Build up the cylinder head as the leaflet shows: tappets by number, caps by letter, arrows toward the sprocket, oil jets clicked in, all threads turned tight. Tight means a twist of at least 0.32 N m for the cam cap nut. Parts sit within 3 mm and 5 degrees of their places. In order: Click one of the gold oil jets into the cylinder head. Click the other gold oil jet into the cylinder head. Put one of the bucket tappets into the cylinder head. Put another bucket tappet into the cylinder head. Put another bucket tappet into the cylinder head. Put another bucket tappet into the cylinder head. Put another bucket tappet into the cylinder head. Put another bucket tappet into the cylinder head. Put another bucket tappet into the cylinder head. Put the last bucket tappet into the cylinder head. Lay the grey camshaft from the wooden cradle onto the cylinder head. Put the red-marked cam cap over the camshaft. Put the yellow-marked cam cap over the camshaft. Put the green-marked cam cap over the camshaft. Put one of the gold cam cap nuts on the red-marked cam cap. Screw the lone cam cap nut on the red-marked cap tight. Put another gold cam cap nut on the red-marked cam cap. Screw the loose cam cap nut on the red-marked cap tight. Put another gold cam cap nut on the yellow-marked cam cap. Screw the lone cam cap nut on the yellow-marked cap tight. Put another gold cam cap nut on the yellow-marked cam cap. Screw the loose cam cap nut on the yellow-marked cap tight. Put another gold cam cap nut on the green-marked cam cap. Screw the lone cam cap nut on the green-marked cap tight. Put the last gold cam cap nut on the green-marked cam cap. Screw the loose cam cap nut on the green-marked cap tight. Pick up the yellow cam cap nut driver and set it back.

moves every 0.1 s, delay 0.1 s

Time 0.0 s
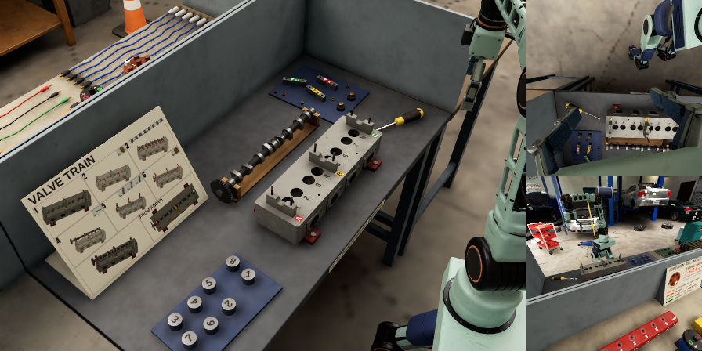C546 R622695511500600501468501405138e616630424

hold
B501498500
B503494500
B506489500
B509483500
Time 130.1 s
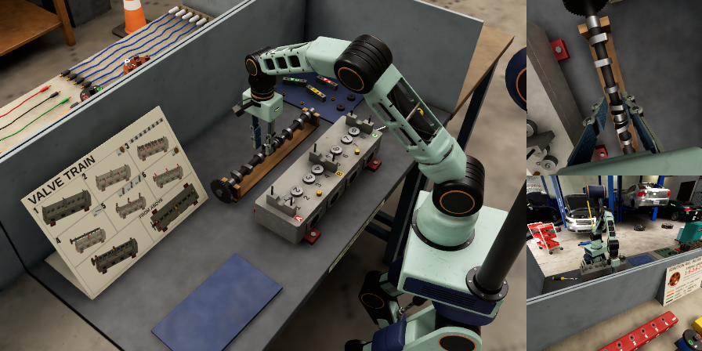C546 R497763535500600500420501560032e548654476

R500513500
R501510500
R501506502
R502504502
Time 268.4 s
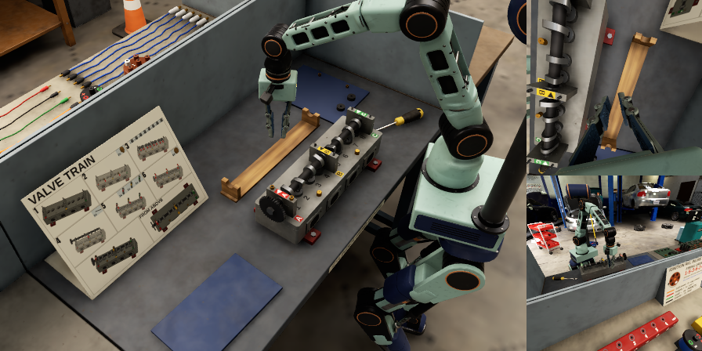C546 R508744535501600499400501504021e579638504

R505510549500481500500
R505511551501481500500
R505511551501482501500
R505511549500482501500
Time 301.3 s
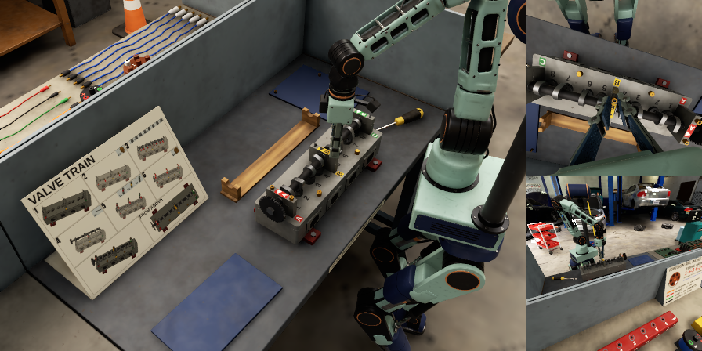C546 R545742509500600500512500401016e620635537

R500500500500446500500
R500500500500446500500
R500500500499446500500
R500500500500445500500
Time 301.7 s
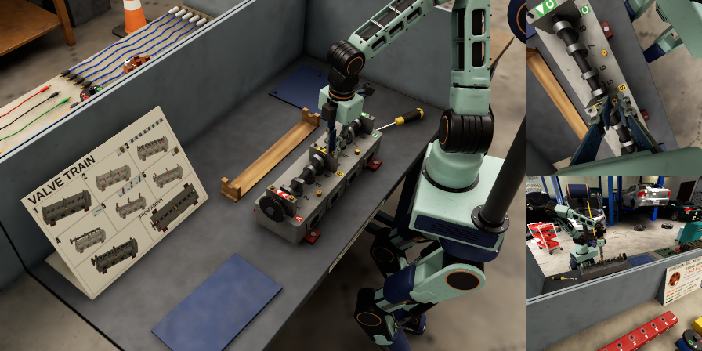C546 R545742509500600500582500443016e616646555

R500500500500446500500
R500500499500446500500
R500500500500445500500
R500500500500446500500
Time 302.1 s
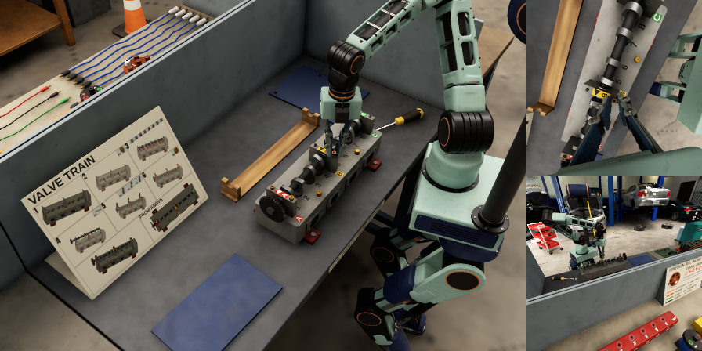C546 R545741509500600500597500523016e610660568

R500500500500446500500
R500501500500449500500
R500501500500468500500
R500500500
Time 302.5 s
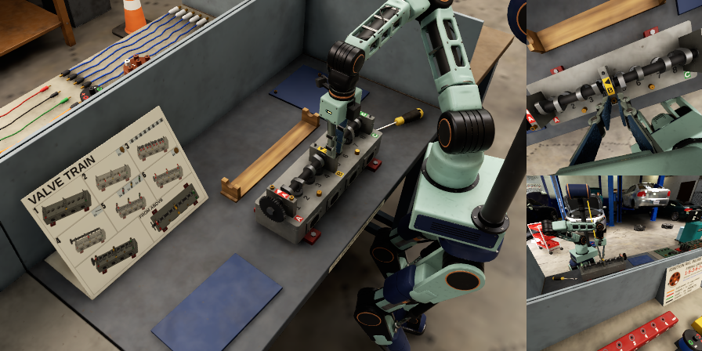C546 R545742509500600500555500584016e604671575

R500500500500499500500
R500500500500501500484
hold
R500500500500500500500
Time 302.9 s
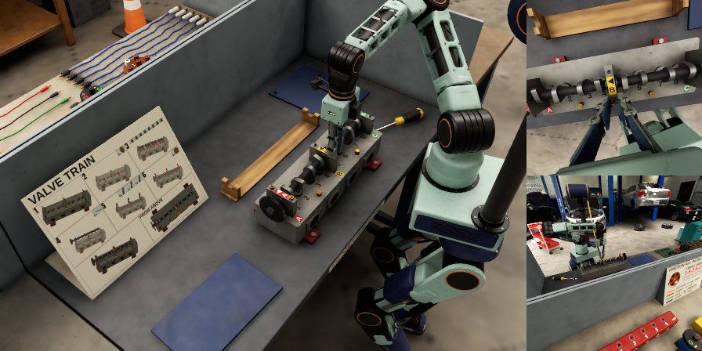C546 R545742509500600500552500585011e604671575

hold
hold
hold
R501500500500523500500
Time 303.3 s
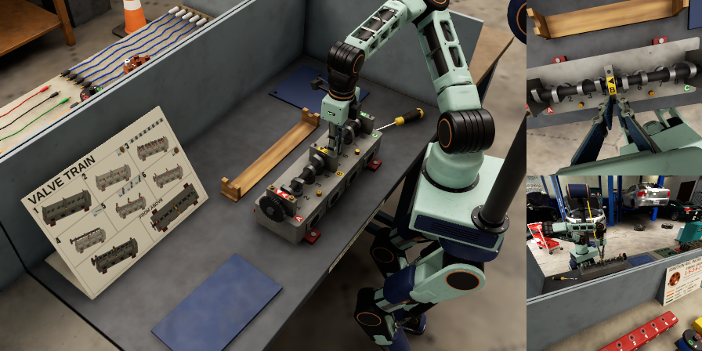C546 R545742509500600500552500586009e604671575

R501500500500547500500
R501500500501555500500e515469480
R500500500501554499500
R500500500500555499500
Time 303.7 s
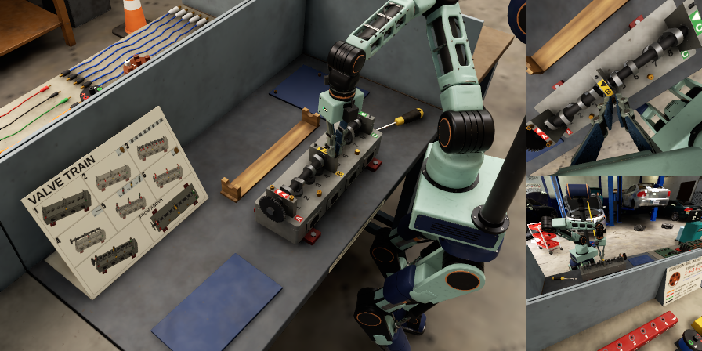C546 R545742509500600500593500536009e610659567

R500500500500556500500
R500500500501554500500
R500500500501555499500
R500500500501555499500
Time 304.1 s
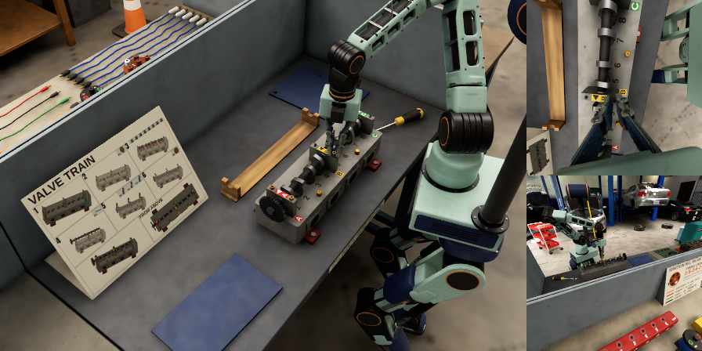C546 R545742509500600500589500454009e617645553

R500500500501554500500
R500500500501554500500
R499500500501554500500
R499500500501555500500
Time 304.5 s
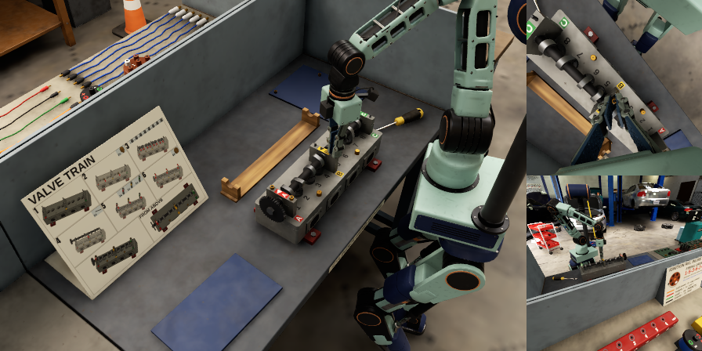C546 R545742509500600500526500403009e621634535

R499500500501555500500
R499500500501555500500
R499499501501553500500
R499499501500553500500
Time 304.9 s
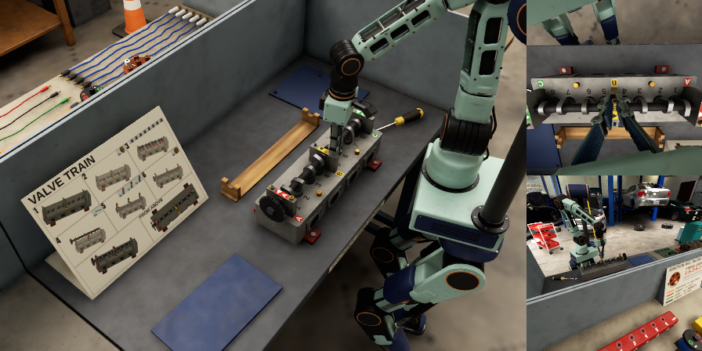C546 R545742509500600500445500417009e622629519

R499499501500554499500
R499499501501554499500
R499499501501555500500
R500499501501555500500
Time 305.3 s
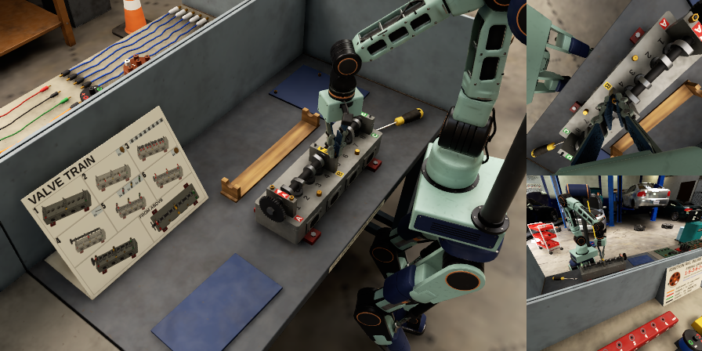C546 R545742509500600500401500485009e621628512

R500499501501554500500e500498491
R500499501501555500500
R500499501500554500500
R500499501500554499500
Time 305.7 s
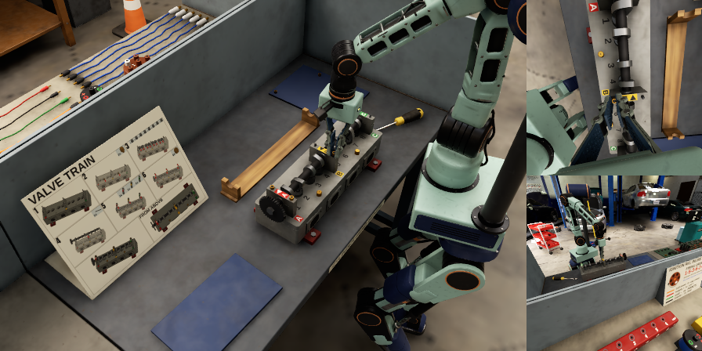C546 R545742509500600500422500563009e621627509

R500499501500549499510
R500499501501520500507
R501499500500487500500
R501500500500463500500e501501501
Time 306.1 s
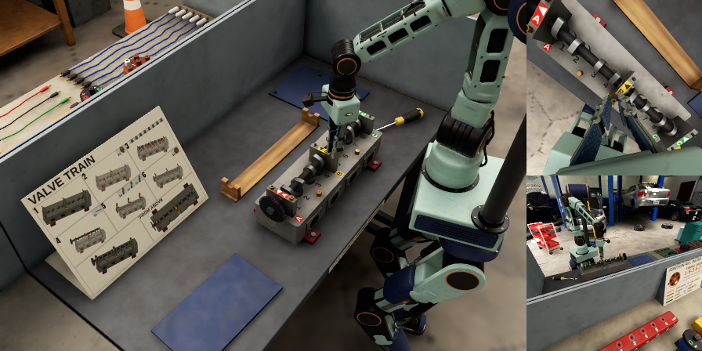C546 R545742509500600500459500591016e621627508

R500500500500450501500
R500500500500446500500e500500503
R500500500500446500500
R500500499500446500500e500500505
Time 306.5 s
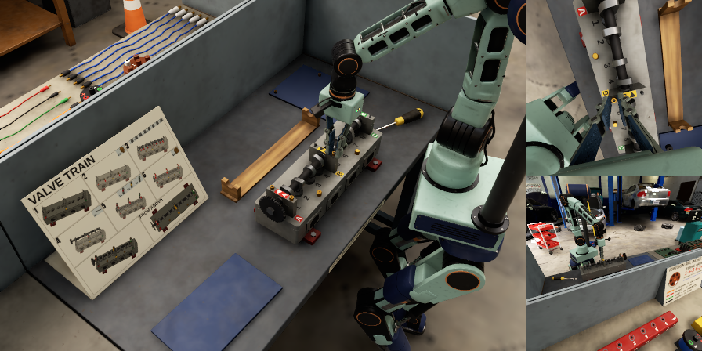C546 R545742509500600500408500540016e621627510

R500500500500445500500
R500500500500446500500e501501508
R500500500499445500500
R500500500499444500500e501503516
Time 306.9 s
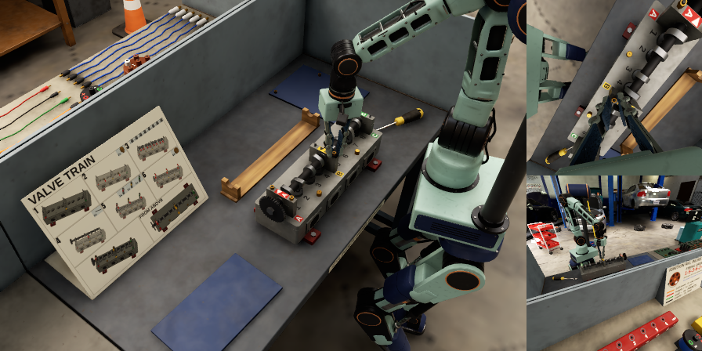C546 R545742509500600500409500459016e621628514

R500500500500445501500
R500500500500445501500e501506528
R501500500500445500500
R500500500500446500500
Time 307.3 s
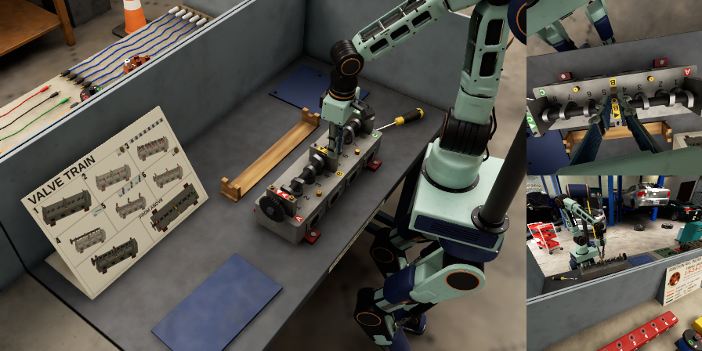C546 R545742509500600500471500404016e622631526

R500500500500446500500
R500500501500446500500
R500500500500445500500
R500500500500446500500
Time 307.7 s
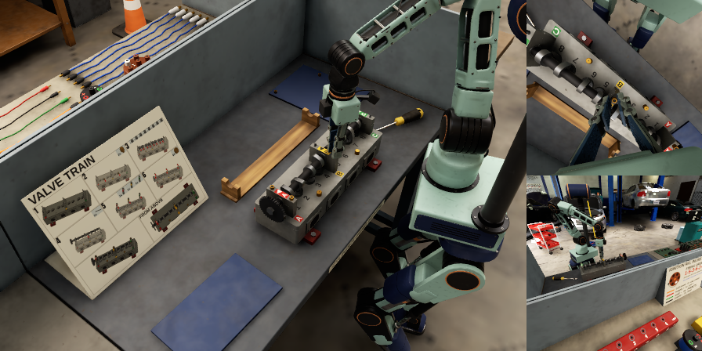C546 R545742509500600500552500414016e619640545

R499500500500446500500
R499500500500446500500
R500500500500446500500
R501500500500446500500
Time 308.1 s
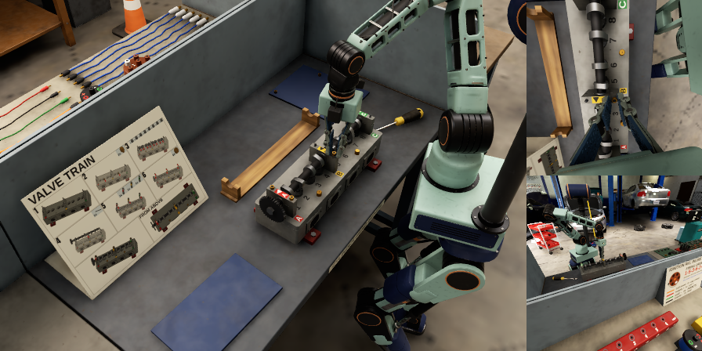C546 R545742509500600500598500481016e613652561

R500501500500445500500
R500501500500446500500
R500500500500449500500
R500500500500469500500
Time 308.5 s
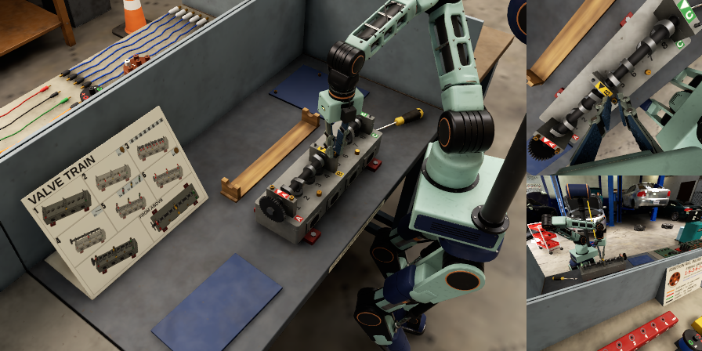C546 R545742509500600500581500559016e607665572

R500500499500489500500
hold
R500500500500500500484
hold
